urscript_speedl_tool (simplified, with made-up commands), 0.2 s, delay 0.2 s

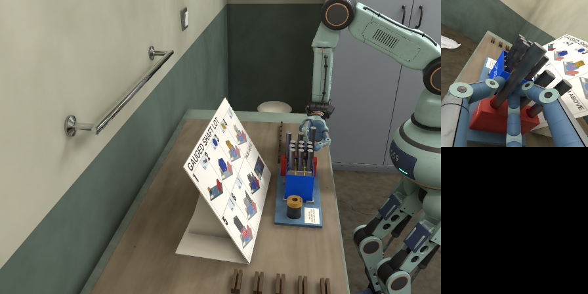R 261 626 1154, -34 11 -94, -94 -4 33, 8, tips 0 -23 146, 4 3 145, -8 3 145. Base. Camera 750, -1 47 88, 100 3 0

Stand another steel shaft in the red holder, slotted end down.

speedl(in_tool([-0.029, -0.003, 0.006, -0.02, -0.49, 0.02]), a=5)
rq_move(236)
set_thumb([0.000, 0.000, 0.000])
set_index([-0.001, 0.000, 0.005])
set_middle([0.000, 0.000, 0.000])
set_base([0.000, 0.000, 0.00])
